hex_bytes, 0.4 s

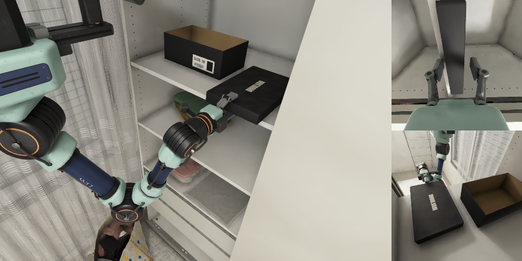R 134 386 626, 64 0 77, 0 -100 0, 58. Camera 1786, 3 62 79, 100 -6 0

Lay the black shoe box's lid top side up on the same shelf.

80480077C80080080065D
